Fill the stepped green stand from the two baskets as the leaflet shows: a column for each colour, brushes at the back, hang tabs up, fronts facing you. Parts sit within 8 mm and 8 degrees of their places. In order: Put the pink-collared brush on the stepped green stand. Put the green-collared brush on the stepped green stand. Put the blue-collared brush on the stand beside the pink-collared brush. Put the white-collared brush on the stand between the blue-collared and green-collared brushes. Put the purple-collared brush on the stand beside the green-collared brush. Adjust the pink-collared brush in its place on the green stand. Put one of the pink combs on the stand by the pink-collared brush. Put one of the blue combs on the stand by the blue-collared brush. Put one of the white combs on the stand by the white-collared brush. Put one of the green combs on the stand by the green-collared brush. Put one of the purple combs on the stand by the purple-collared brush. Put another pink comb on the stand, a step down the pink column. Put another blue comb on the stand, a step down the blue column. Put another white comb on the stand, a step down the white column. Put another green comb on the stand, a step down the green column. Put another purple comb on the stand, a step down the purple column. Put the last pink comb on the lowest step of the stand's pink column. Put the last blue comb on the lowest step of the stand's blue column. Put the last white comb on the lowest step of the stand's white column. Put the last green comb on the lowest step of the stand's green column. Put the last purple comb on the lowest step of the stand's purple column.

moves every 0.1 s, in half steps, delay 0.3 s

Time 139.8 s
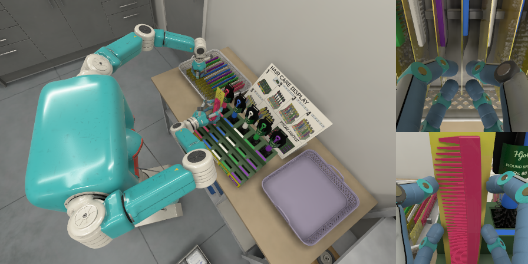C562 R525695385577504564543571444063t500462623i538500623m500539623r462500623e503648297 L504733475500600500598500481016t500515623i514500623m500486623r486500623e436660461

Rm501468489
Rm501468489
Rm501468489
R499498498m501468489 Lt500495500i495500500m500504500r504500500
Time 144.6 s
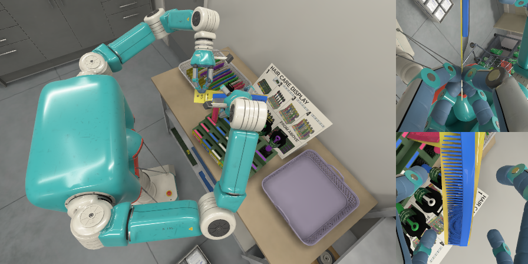C562 R531631349506570571571447546087t500450623i550500623m500550623r449500623e514646263 L504635364499571430571451449000t500506622i506500623m500494622r494500623e459631445

L497496499t500481486i471501477m501528477r528501476
hold
hold
hold
R497508510499502503500
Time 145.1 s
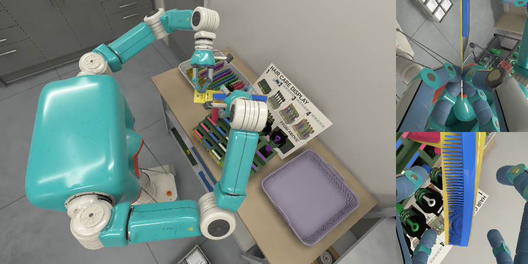C562 R531631349506570572571447546087t500450623i550500623m500550623r449500623e514646263 L504635364499571430571451449000t500506622i506500623m500494622r494500623e459631445

R497518520498502505500
R497524527498502505500
R497524527500504504500
R498522522
R496516518t500505500i496500500m500496500r504500500
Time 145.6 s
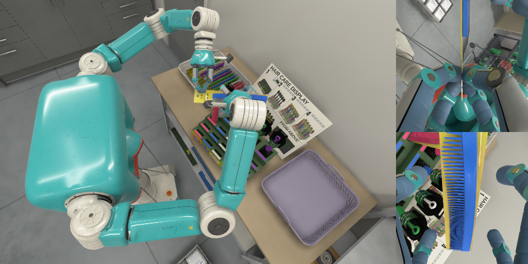C562 R531633351505570571572449546087t500450623i550500623m500550623r449500623e514647265 L504635364499571430571451449000t500506622i506500623m500494622r494500623e459631445

R497508510t500506500i495500500m500495500r505500500 Li471501477m501528476r528501476
R498502505500500500500m500495500 Li471501477m501528476r528501476
R498498501t500504500i495500500m500495500r505500500 Li471501477m501528476r528501476
Rt500505500i495500500m500495500r505500500 Li472501477m501528477r528501476
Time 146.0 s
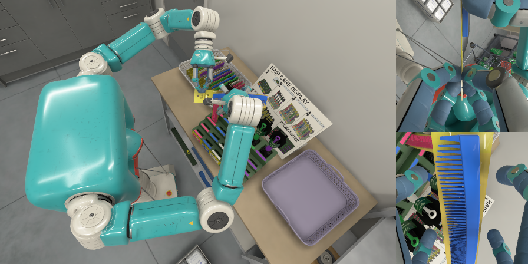C562 R531638356505571570574450545086t500450623i550500623m500550623r450500623e513649268 L504635364499571430571451449000t500506622i506500623m500494622r494500623e459631445

Ri495500500m500495500r505500500 Li472501477m501528477r528501476
Rt500505500i495500500m500495500r505500500 Li472501477m501528476r528501476
Rt500505500i495500500m500495500r505500500 Li472501477m501528476r529501476
Rt500499500i499500500m500500501r505500500 Lt500485490i477501484m501522483r523501483
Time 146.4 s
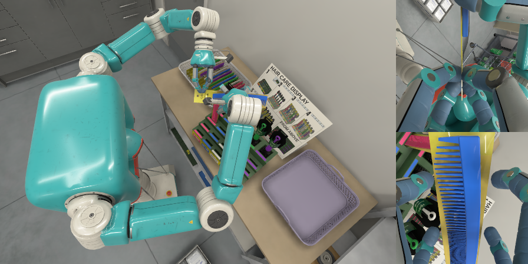C562 R531639357505571570574451545073t500457623i544500623m500544623r456500623e513650268 L504635364499571430571451449000t500506622i506500623m500494622r494500623e459631445

Rt500505499i493500499m500493499r507500499 Lt500495497i492500495m500508495r508500495
Rt500514497i479500495m500479495r519500495 L496496501t500501500i501500500m500499500r499500500
Rt500523493i467500488m500467488r531500489 L497494503t500502500i502500500m500498500r498500500
R496498495t500524492i466500487m500466487r533500487 L498492505t500503500i503500500m500497500r497500500
R497502475499498498500r532500488 L498478518t500503499i503500499m500497499r497500499
R497506456498492490500m500468489 L499468537t500506500i506500500m500494500r494500500
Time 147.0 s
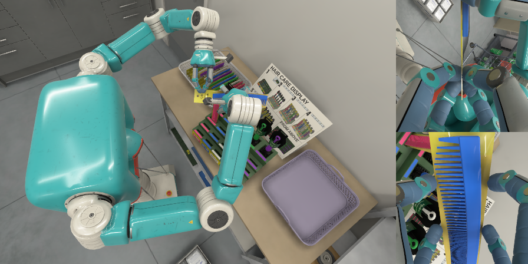C562 R531639357505571570574451545066t500461623i540500623m500540623r461500623e513650268 L504635364499571430571451449001t500507623i507500623m500493623r493500623e459631445

R495516463499476462500t500522493i468500488 L498482563505498502500t500504500i505500500m500495500r495500500
R493528486499460434500m500468488 L495508585510494505500
R493536505494448417500 L494540598515492507500
R493538511489444408500 L493564601520490508500
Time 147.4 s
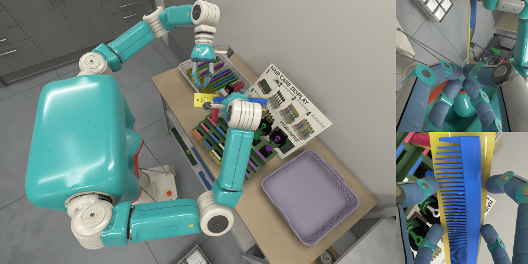C562 R531640352505571570572449547063t500462622i538500623m500538622r462500622e513651264 L505631368499571430571451449009t500512622i511500623m500489622r489500623e457629446

R492538512486446405500 L492576599521488509500
R492538512481448404500 L492578599521488509500
R492536514477448404500 L492578599520488508500
R494536513472450404500 L494578598520486508500
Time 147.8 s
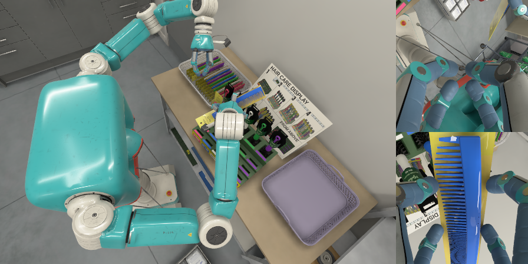C562 R531647351520567572513426566063t500462622i538500623m500538622r462500622e513657257 L504639388499578437576459449015t500514623i514500623m500485623r485500623e449631454

R492538514469454405500 L493576596522486507500
R492538514466456404500 L494576598522488507500
R492538514462460405500 L494576598519486506500
R494538513458464405500 L492578599519486506500
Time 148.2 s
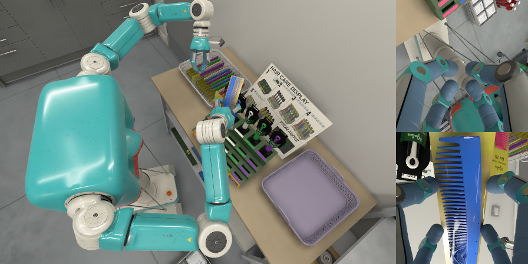C562 R530656354538558572441456567063t500462622i538500623m500538622r462500622e513658252 L503657410500586449583472452015t500514623i515500623m500485623r485500623e439636461

R494538513454466406500 L492578599521486505500
R494538513452468407500 L494576598521486505500
R494538513450472407500 L494576598520486503500
R494538513447478409500 L493576596520486503500
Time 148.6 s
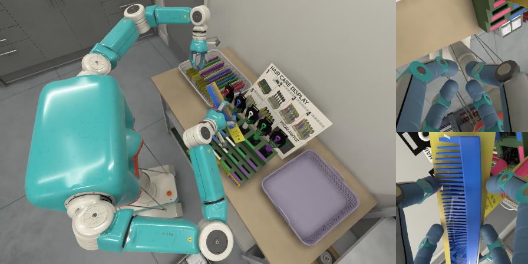C562 R529665357554546571416528546063t500462622i538500623m500538622r462500622e513655250 L502674432500593462589483457015t500514623i515500623m500485623r485500623e432639464

R494538513444482408500 L494578598520484503500e490514502
R497538514442484408500 L494578598522484502500
R504536518443488417500 L494576598522486500500
R513532523446494424500 L493578595520486501500
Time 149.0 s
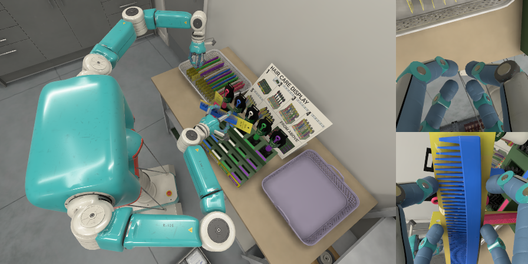C562 R529673360566531569452587507063t500462622i538500623m500538622r462500622e514650254 L501691454500597477593492465015t500514623i515500623m500485623r485500623e429643466

R523528528454496434500 L494578581517486500500
R530524529461498446500 L495576562515488501500
R531516525470500460500 L497564533513492500500
R522510519479500472500 L497548510
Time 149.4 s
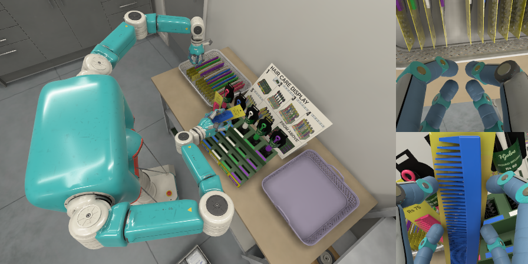C562 R530681364574515565513592464063t500462622i538500623m500538622r462500622e514645266 L500709476500600491597498475015t500514623i515500623m500485623r485500623e429648466

R511504511488500485500 L498524501504498499500
hold
R497498499
hold
